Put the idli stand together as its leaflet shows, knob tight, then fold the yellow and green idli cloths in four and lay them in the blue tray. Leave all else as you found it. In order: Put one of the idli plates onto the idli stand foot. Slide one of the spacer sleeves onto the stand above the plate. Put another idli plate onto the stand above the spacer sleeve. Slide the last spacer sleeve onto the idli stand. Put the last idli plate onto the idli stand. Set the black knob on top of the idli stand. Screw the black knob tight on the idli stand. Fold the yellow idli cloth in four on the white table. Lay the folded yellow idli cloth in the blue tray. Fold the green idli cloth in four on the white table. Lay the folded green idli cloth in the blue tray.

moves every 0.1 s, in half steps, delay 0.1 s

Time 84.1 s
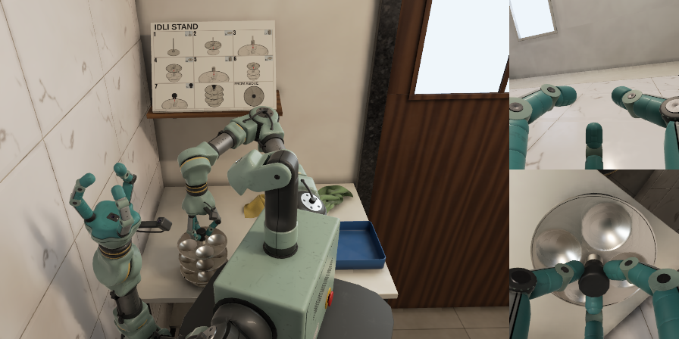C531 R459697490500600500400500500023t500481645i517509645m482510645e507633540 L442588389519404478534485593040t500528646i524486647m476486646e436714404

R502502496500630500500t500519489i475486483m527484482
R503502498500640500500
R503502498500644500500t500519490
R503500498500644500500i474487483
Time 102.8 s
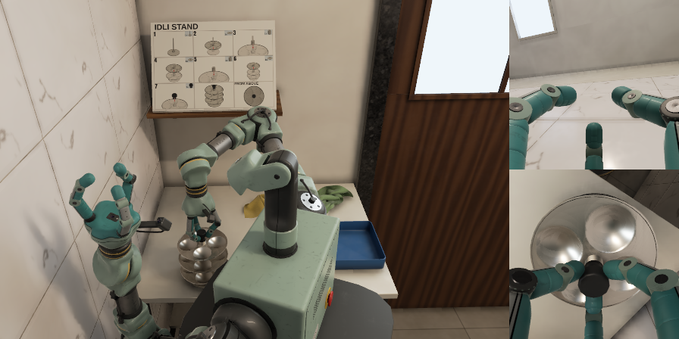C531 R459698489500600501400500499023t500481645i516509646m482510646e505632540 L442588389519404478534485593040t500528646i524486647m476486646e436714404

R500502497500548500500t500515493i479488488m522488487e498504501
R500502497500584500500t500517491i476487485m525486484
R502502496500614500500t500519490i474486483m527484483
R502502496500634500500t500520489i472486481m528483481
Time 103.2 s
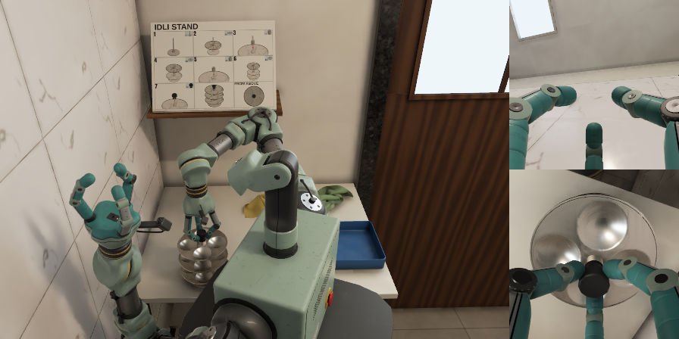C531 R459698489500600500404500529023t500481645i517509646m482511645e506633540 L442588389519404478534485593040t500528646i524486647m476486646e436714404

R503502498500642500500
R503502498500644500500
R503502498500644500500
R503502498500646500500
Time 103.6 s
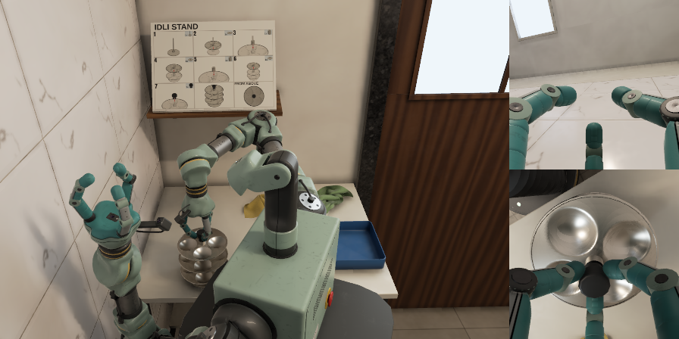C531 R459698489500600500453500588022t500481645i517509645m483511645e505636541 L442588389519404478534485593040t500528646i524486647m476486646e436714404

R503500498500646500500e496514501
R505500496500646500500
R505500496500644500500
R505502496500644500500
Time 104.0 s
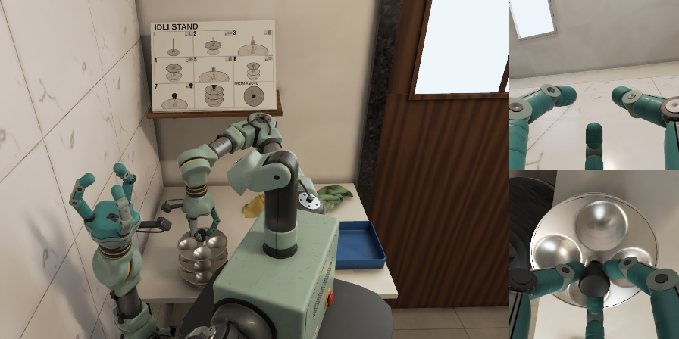C531 R459698489500600500542500591022t500481645i517509646m483511645e505639541 L442588389519404478534485593040t500528646i524486647m476486646e436714404

R502500496500644500500
R502500496500646500500i471487481m526482481
R502500496500646500500
R502500496500646500500
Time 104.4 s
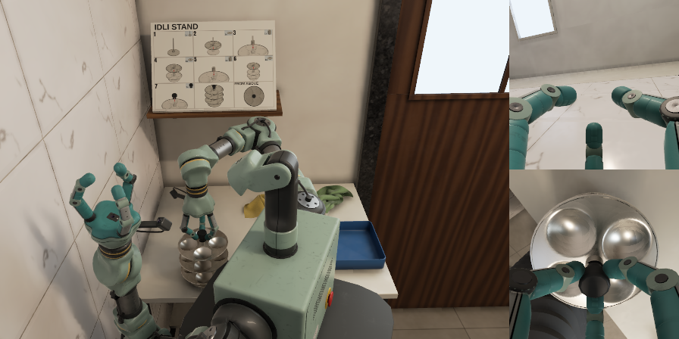C531 R459698489500600500591500540022t500481645i517509646m483511645e504642542 L442588389519404478534485593040t500528646i524486647m476486646e436714404

R502500496500644500500
R502500496500644500500
R499500496500644500500
R499500496500646500500
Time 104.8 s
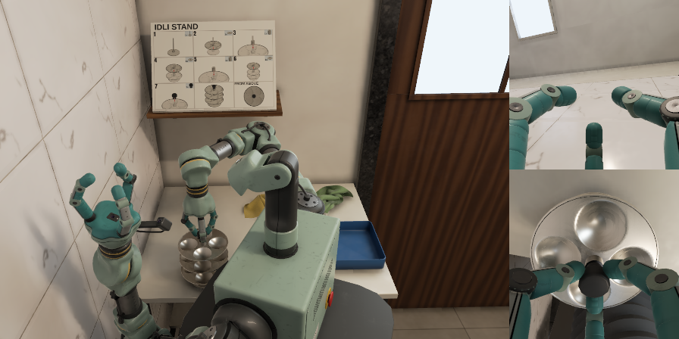C531 R459698489500600500592500461022t500481645i517509645m483511645e504645542 L442588389519404478534485593040t500528646i524486647m476486646e436714404

R499500496500646500500
R500500497500646500500
R499500498501644502500e496522501
R499500498501644502500
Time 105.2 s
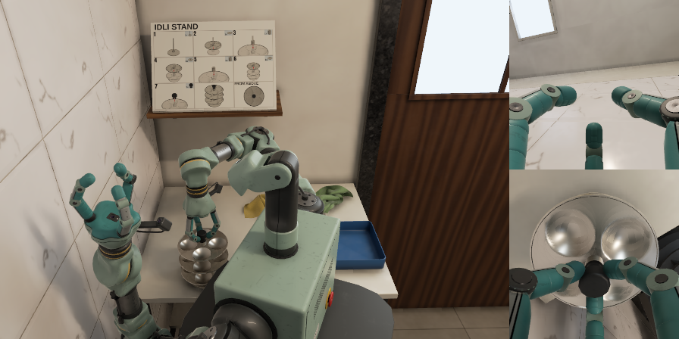C531 R459698489500600500534500406022t500481645i517509645m483511645e502650542 L442588389519404478534485593040t500528646i524486647m476486646e436714404

R499500498501644502500i471488481m526481481
R499500498500644500500
R499500498500640500500
R499500498500618500500
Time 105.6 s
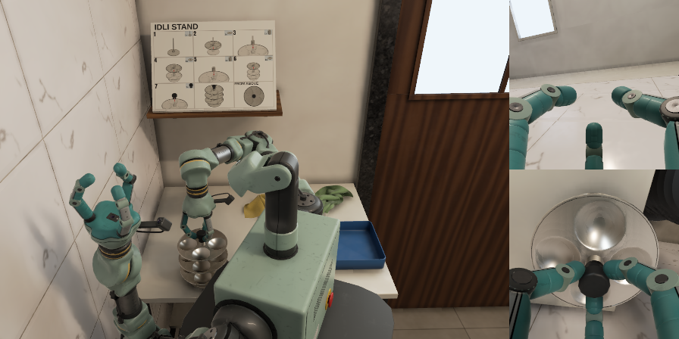C531 R459698488500600500455500411022t500481645i516509645m482510645e501653542 L442588389519404478534485593040t500528646i524486647m476486646e435714404

R502500499500590500500
R502500499500554500500
hold
hold
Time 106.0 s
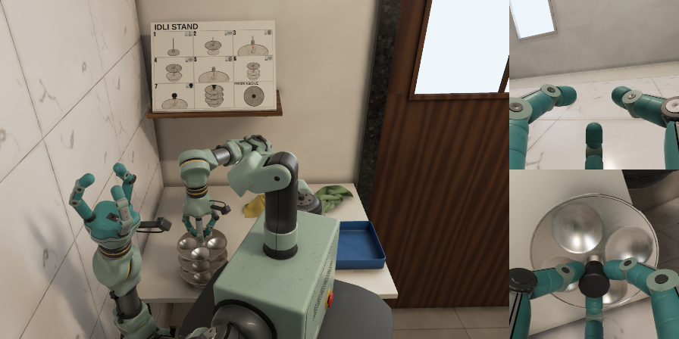C531 R459698488500600500418500443022t500481645i516509645m482510645e500657542 L442588389519404478534485593040t500528646i524486647m476486646e435714404

hold
hold
R502498499
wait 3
Rt500512494i481492490m517488490
Rt500502499i497499499m503498499
Rt500499500i501500500m499500500
Rt500498500i502501500m498501500
Rt500498500
hold
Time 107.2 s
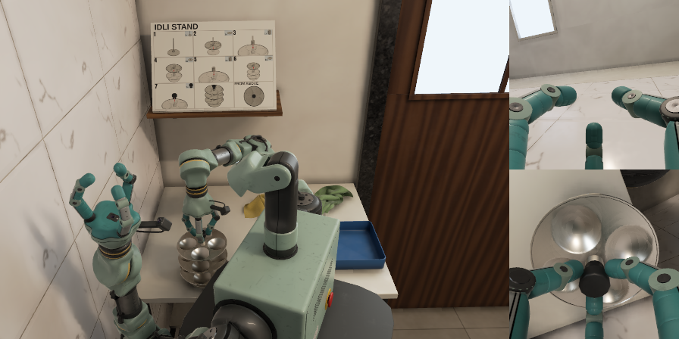C531 R459698489500600500417500444028t500479645i519511646m480512646e500657542 L442588389519404478534485593040t500528646i524486647m476486646e435714404

R500498497500496500500t500495500i505503500m496502500
R500496497500484500500t500494501i507504500m495502500
R500494497500470500500t500494501
R500494497500454500500i503502501m498501501
R500496497500436500500m499501501
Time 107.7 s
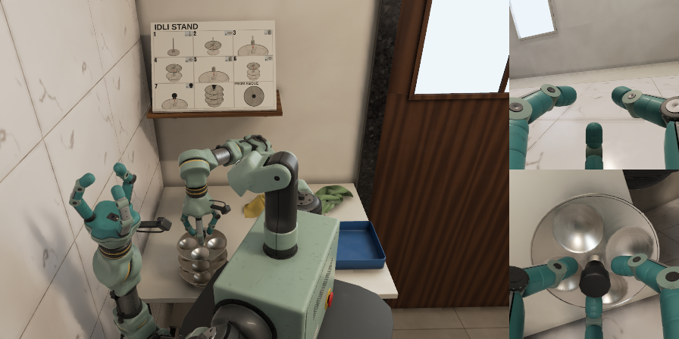C531 R459698489500600500421500439040t500473646i525514646m476514646e500657542 L442588389519404478534485593040t500528646i524486647m476486646e435714404

R500496497500410500500
R500496497500390500500
R500496497501376502500
R502498496501372502500
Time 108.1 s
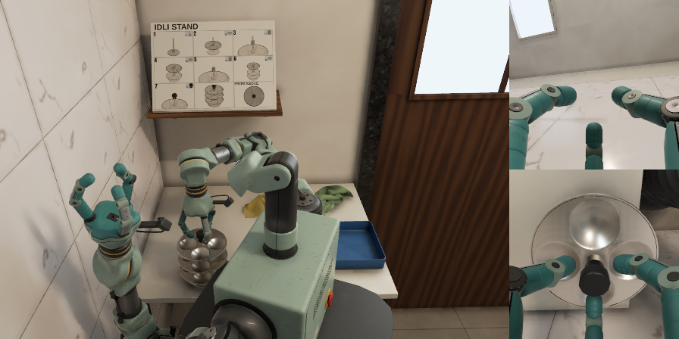C531 R459698489500600500464500407042t500471646i526515647m475515647e501653542 L442588389519404478534485593040t500528646i524486647m476486646e435714404

R502498496500370500500
R502498496500370500500
R500496497500370500500
R502496499500370500500
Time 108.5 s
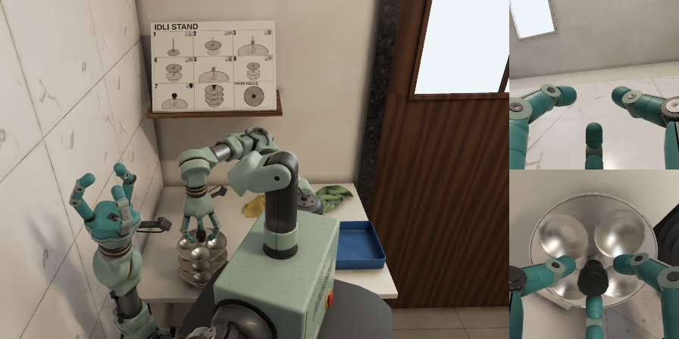C531 R459698488500600500528500404042t500471646i526515647m475515647e502650542 L442588389519404478534485593040t500528646i524486647m476486646e435714404

R502496499500370500500
R500498497500370500500
R502498496500370500500
R500498497501370502500
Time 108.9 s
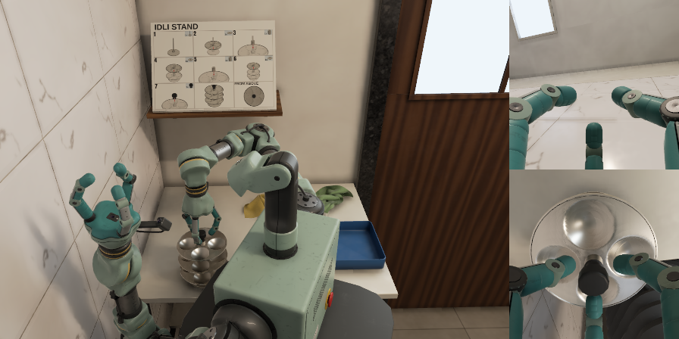C531 R459698489500600500585500448042t500471646i526515647m475515647e503647542 L442588389519404478534485593040t500528646i524486647m476486646e435714404

R500496497501368502500
R502496499500368500500
R503496498500370500500
R502498496500370500500
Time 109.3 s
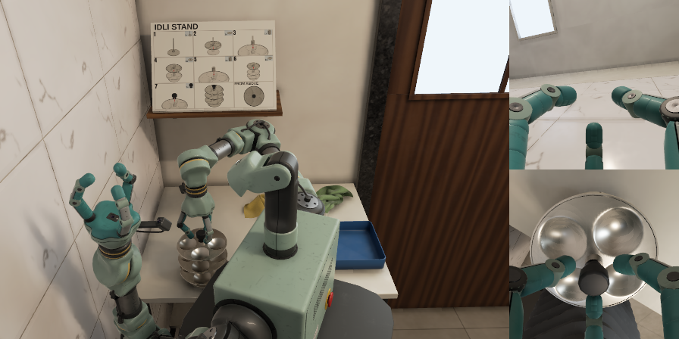C531 R459698489500600500598500520042t500471646i526515647m475515647e504644542 L442588389519404478534485593040t500528646i524486647m476486646e435714404

R502498496500370500500e503480498
R500498497500370500500
R500496497500370500500
R502496499500370500500
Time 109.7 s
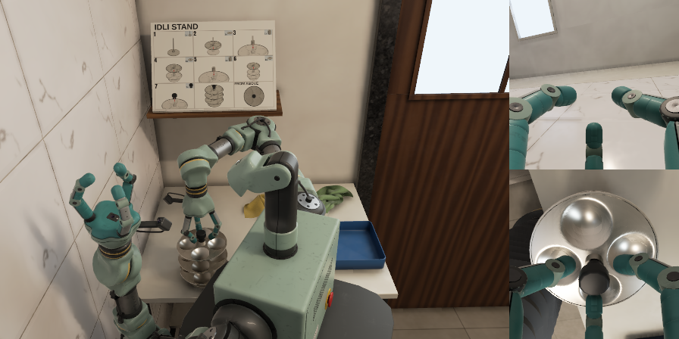C531 R459698489500600500558500581042t500471646i526515647m475515647e504640541 L442588389519404478534485593040t500528646i524486647m476486646e435714404

R500498497500370500500
R500498497500370500500
R502498496500370500500
R502496496500368500500
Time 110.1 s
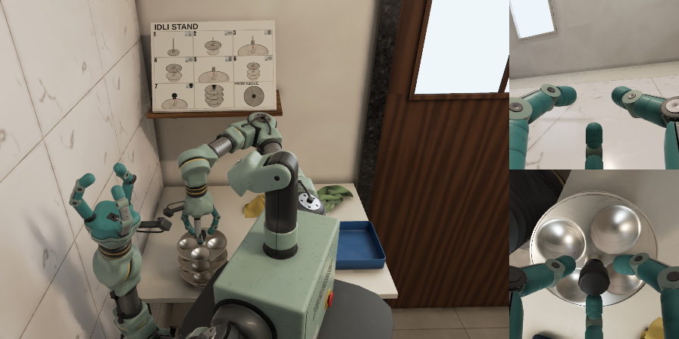C531 R459698489500600500488500599042t500471646i526515647m475515647e505638541 L442588389519404478534485593040t500528646i524486647m476486646e435714404

R503496498500368500500
R500496497500370500500e502480496
R500498497500370500500
R500498497500378500500
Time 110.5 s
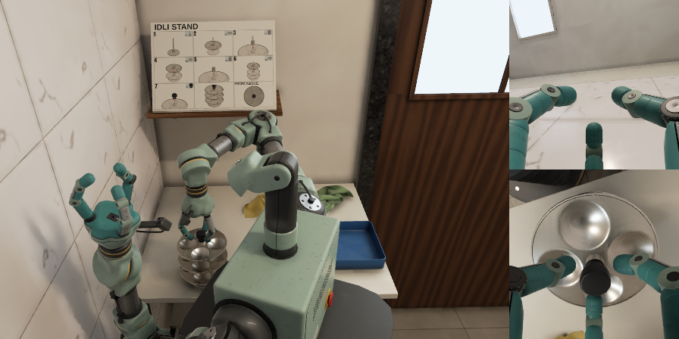C531 R459698489500600500418500557042t500471646i526515647m475515647e506634540 L442588389519404478534485593040t500528646i524486647m476486646e435714404

R500498497500396500500
R502498499500424500500
R502496499500456500500
hold
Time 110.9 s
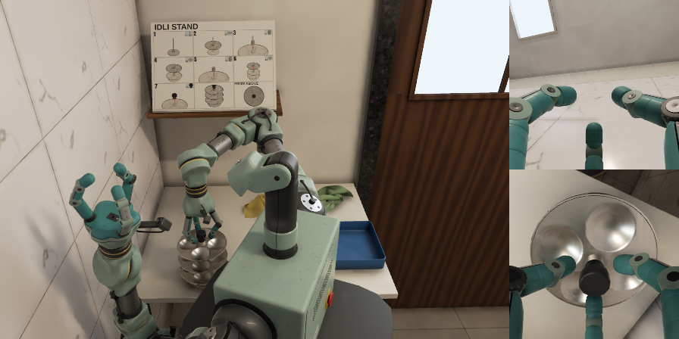C531 R459698489500600500400500507042t500471646i526515647m475515647e506633540 L442588389519404478534485593040t500528646i524486647m476486646e435714404

hold
hold
hold
R501498494t500504501i495497500m505497500
Rt500508501i492495500m508495500
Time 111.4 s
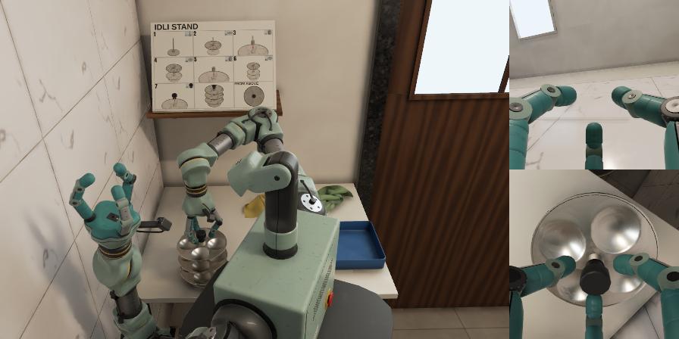C531 R459698489500600500400500499042t500471646i526515647m475515647e506633540 L442588389519404478534485593040t500528646i524486647m476486646e435714404

Rt500509500i492496500
Rt500507497i491495496m509495496
Rt500514493i481489490m519489490
Rt500516492i479488488m523487487
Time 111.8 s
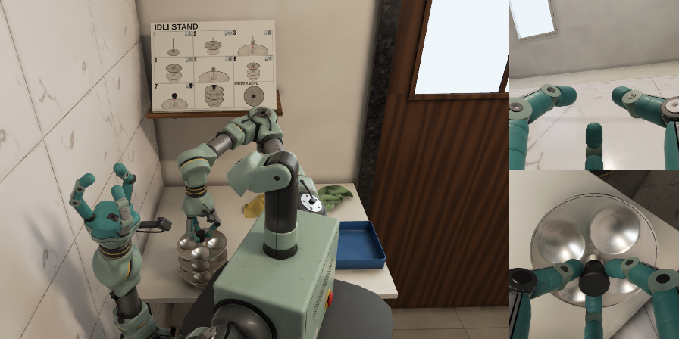C531 R459698488500600500400500499025t500479646i518510646m481510646e506633540 L442588389519404478534485593040t500528646i524486647m476486646e435714404

R502496496m521488488
hold
R502504496
R502512496500502500500
R502512496500522500500
R502512496500548500500t500517492i478488487m524487486
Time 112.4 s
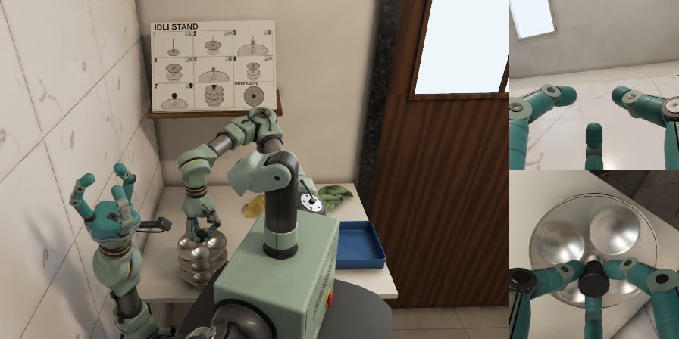C531 R459698488499600500400499501023t500480645i516509645m482510646e505633540 L442588389519404478534485593040t500528646i524486647m476486646e435714404

R503512498500584500500t500519490i476486484m527485483
R503510498500614500500t500521489i473485482m529484481
R503510498499634498500
R503510498499642498500m528483481e494520502
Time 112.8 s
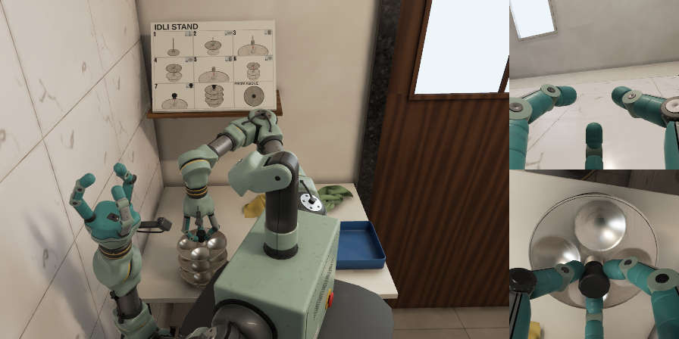C531 R459699488499600500416499554023t500481645i517509645m483510646e505635541 L442588389519404478534485593040t500528646i524486647m476486646e435714404

R503510498499644498500
R503510498500644500500
R503510498500644500500
R503510498499646498500
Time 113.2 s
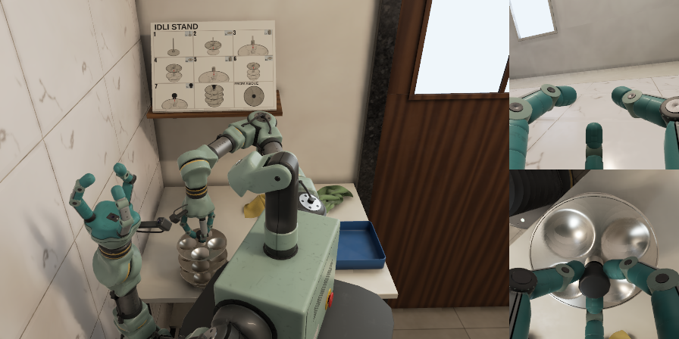C531 R459699488499600500471499596023t500481645i517509645m483510645e505637541 L442588389519404478534485593040t500528646i524486647m476486646e435714404

R503510498499646498500
R502510496499646498500
R504510495500644500500
R504510495500644500500i472487482m527482481
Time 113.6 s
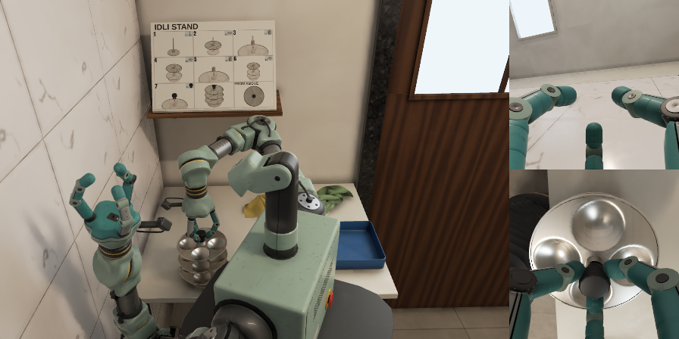C531 R459699488499600500551500586023t500481645i517509645m483511645e504640541 L442588389519404478534485593040t500528646i524486647m476486646e435714404

R505510496500644500500
R503510498499646498500e493526500
R503510498499646498500e493526500
R504510495499642498500i471488482m526481482e494524502
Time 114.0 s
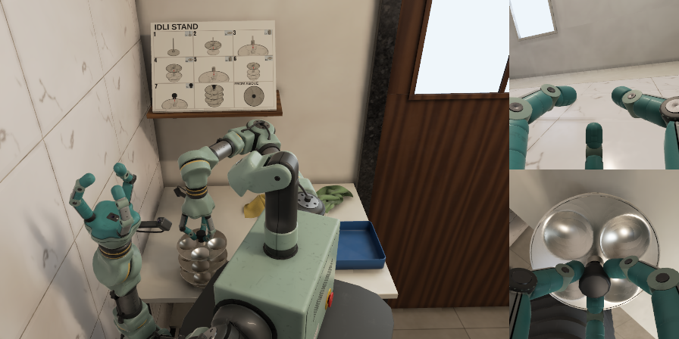C531 R459699488499600500598501522023t500481645i518509645m484511645e504644542 L442588389519404478534485593040t500528646i524486647m476486646e435714404

R504510495499622498500
R504510495499598498500
R504510495499580498500
R504508495499574498500
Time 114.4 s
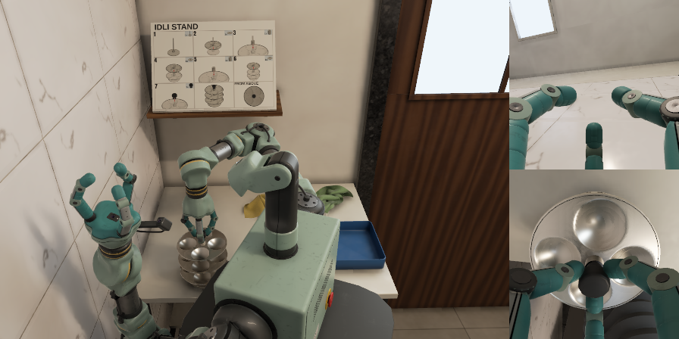C531 R459699489499600500590501456023t500481645i517508645m483510645e503647542 L442588389519404478534485593040t500528646i524486647m476486646e435714404

R504508495499572498500
R502510496499570498500
R502510496502570499500
R502508496502570499500
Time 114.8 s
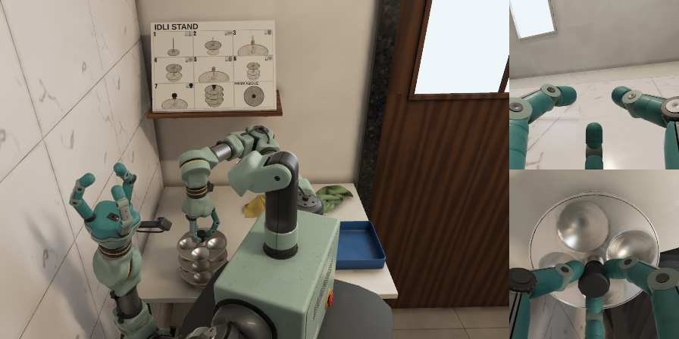C531 R459699489499600500565500424023t500481645i517508645m483510645e503649542 L442588389519404478534485593040t500528646i524486647m476486646e435714404

R502508496500572500500
R502508496499572498500i471489482m526481482
R502508496499570498500
R502508496499570498500
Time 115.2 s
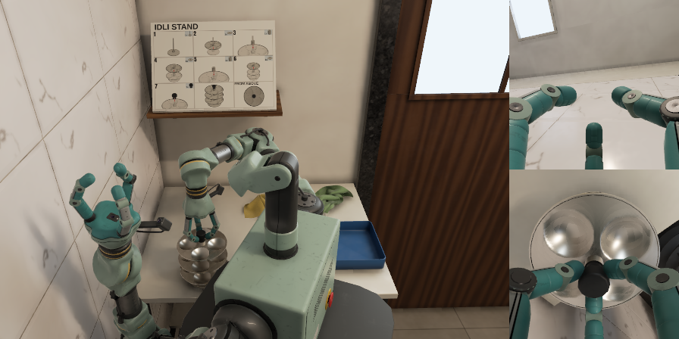C531 R459699489499600500530500405023t500480645i517509645m483509645e502651542 L442588389519404478534485593040t500528646i524486647m476486646e435714404

R502508496500570500500
R502508496500572500500
R502508496500572500500
R501508494499570498500
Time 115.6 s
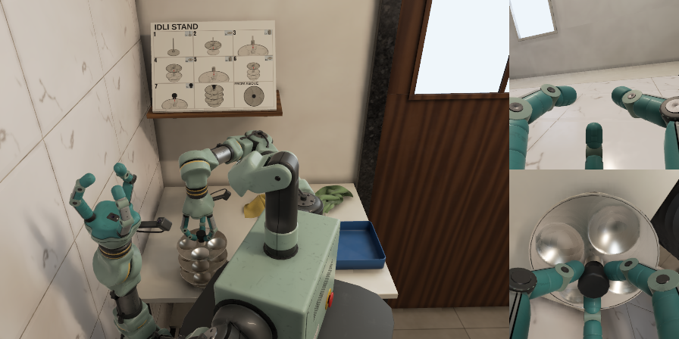C531 R459699488499600500490500400023t500481645i516510645m482508645e501653542 L442588389519404478534485593040t500528646i524486647m476486646e435714404

R502508496499570498500
R500508497499570498500i474487483m529484481
R500508497500572500500
R500508497500572500500
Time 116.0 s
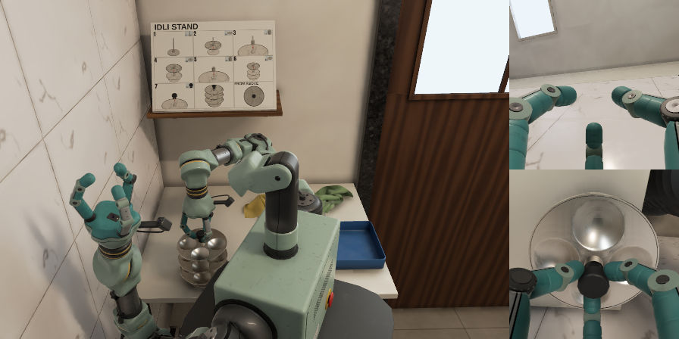C531 R459699488499600500453500412023t500481645i515510645m481508645e501656542 L442588389519404478534485593040t500528646i524486647m476486646e435714404

R502508496500572500500
R500508497499568498500
R500508497499550498500
R500508497499530498500i474486483
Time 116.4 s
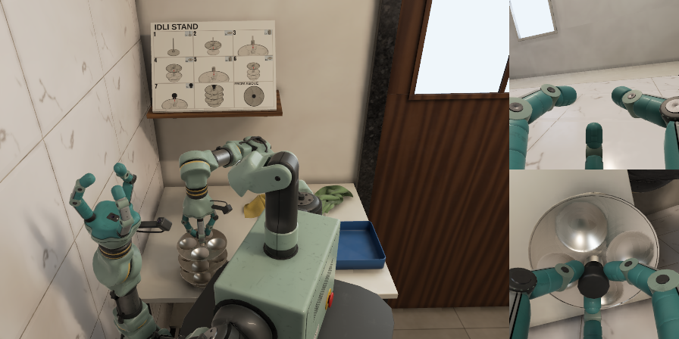C531 R459699488499600500420500439023t500481645i516510645m482509645e500659542 L442588389519404478534485593040t500528646i524486647m476486646e435714404

hold
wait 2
R500498497500500500500
hold
hold
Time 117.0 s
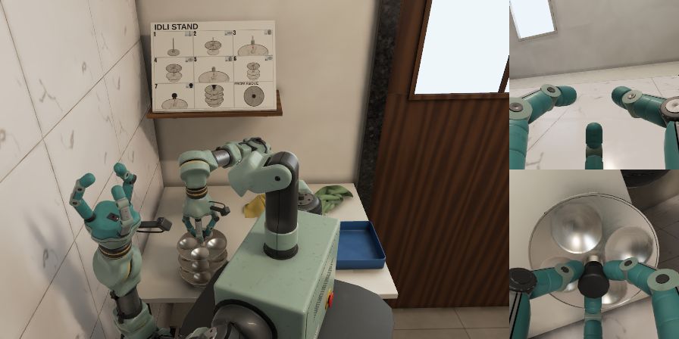C531 R459699488499600500417500444023t500481645i516509645m482509646e499659542 L442588389519404478534485593040t500528646i524486647m476486646e435714404

hold
R502498496
hold
Rm529484480
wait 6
Rt500512495i485492492m517490491
Rt500501500i498499500m502499500
Rt500499500i501501500m499501500
Rt500498500i502501500m498501500
Rt500498499
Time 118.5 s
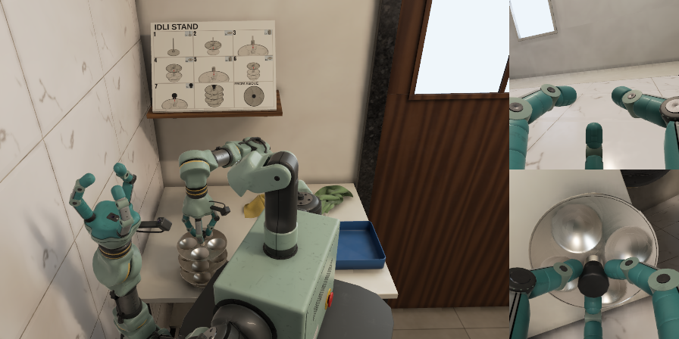C531 R459699488499600500417500444027t500478646i518510646m480510646e499659542 L442588389519404478534485593040t500528646i524486647m476486646e435714404

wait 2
Rt500501500
R500496497500496500500t500496501i505503500m496503500
R499494498500484500500t500495501i506503501
R499492498500470500500t500495501i505503501m496503500
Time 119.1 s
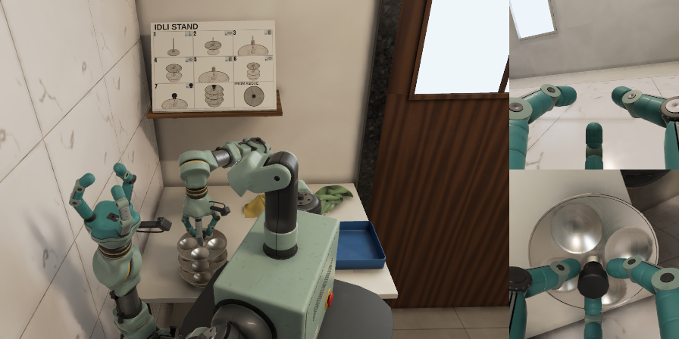C531 R459699488500600500418500443033t500475646i521512646m477512646e499659542 L442588389519404478534485593040t500528646i524486647m476486646e435714404

R499492498502452499500t500497501i503502501
R500496497502432499500
R500496497500404500500t500499500m500501500
R502498496500382500500t500499500i501501500
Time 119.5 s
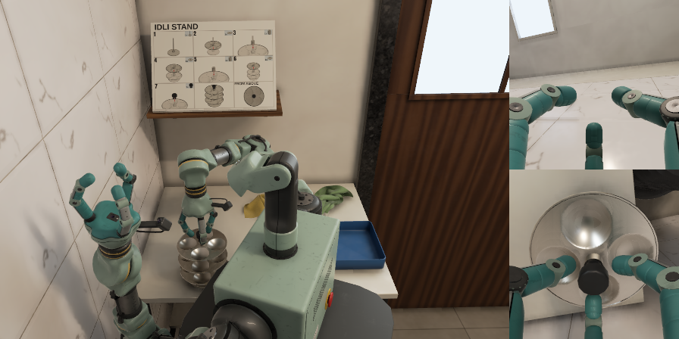C531 R458698488500600500438500422041t500471647i525514647m475514646e499657542 L442588389519404478534485593040t500528646i524486647m476486646e435714404

R503496498500368500500
R503498498500364500500
R500496497500362500500
R500498497500362500500
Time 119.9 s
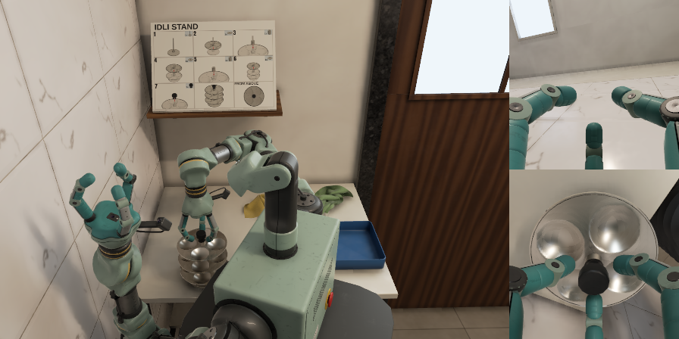C531 R459698488500600500507500400042t500471646i525515647m475515646e501653542 L442588389519404478534485593040t500528646i524486647m476486646e435714404

R500496497500362500500
R500498497500364500500
R502498496500364500500
R502498496500374500500
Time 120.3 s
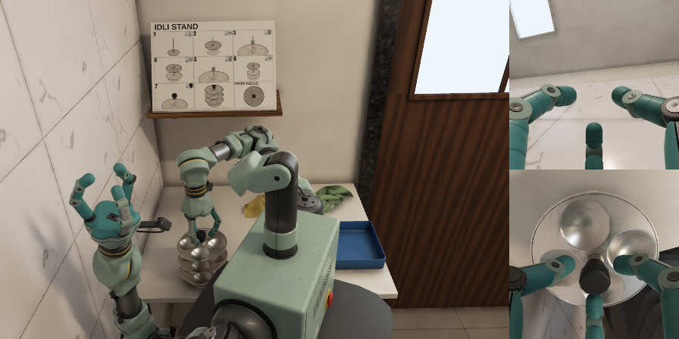C531 R458698488500600500575500434042t500471646i525515647m475515646e502649542 L442588389519404478534485593040t500528646i524486647m476486646e435714404

R502496499500392500500
R502496499500422500500
hold
R502498496500482500500
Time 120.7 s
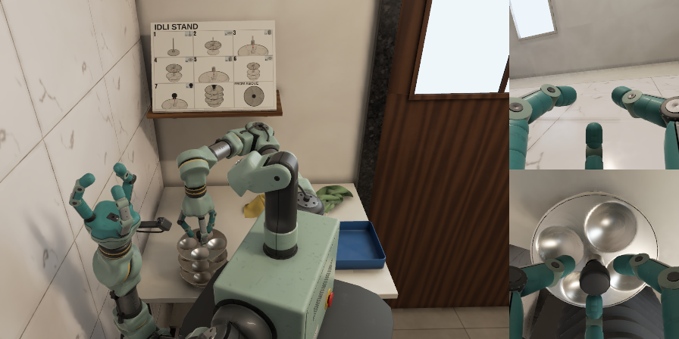C531 R458698488500600500599500487042t500471646i525515647m475515646e503646542 L442588389519404478534485593040t500528646i524486647m476486646e435714404

R502498496
hold
hold
R500498500t500505500i496497500m504498500
Rt500509500i492495500m507496500
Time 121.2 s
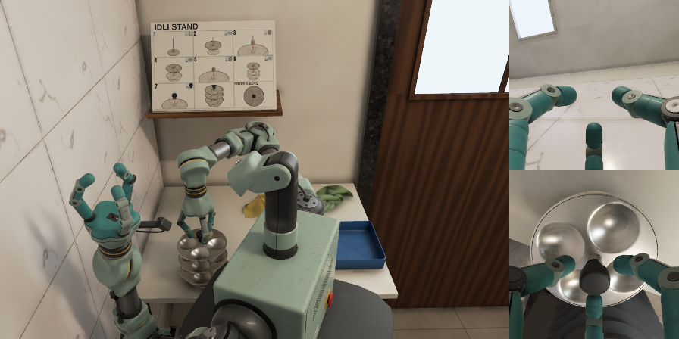C531 R459698488500600500600500492042t500471646i525515647m475514646e503646542 L442588389519404478534485593040t500528646i524486647m476486646e435714404

R501498502t500511500i490494500m510494500
Rt500505498i492496497m507496497
R502496499t500501500i499499500m499500500
Rt500509496i489493494m512493494
Rt500519491i478487487m523487487
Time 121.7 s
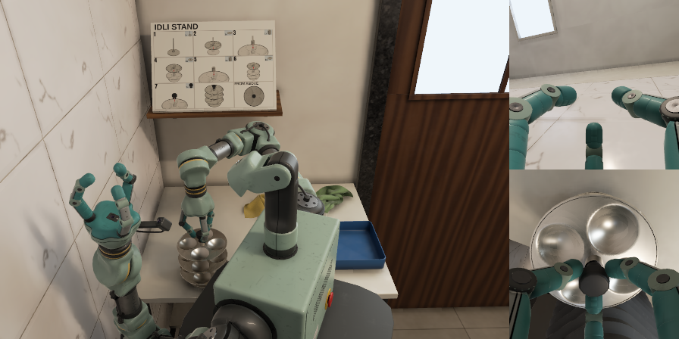C531 R458698489500600500600500492025t500480646i517510646m481511646e503646542 L442588389519404478534485593040t500528646i524486647m476486646e435714404

R500498497m524487486
R500504497t500516492i480489488m522488488
R500512497501504502500
R500512497501522502500
R502512499500544500500t500518491i477487486m524486485
R502510499500560500500t500520490i474486484m526484484
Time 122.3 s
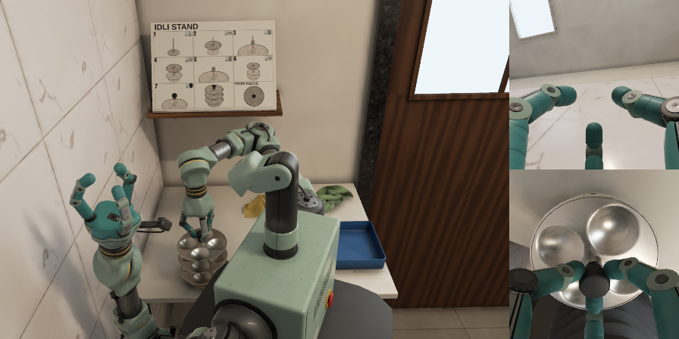C531 R458699489499600500599501489023t500481645i517509646m482511646e503646542 L442588389519404478534485593040t500528646i524486647m476486646e435714404

R502510499500568500500t500522488i471486481m527482481
R502510499500570500500
R502510499499572498500i470487481m526481482
R502510499499572498500
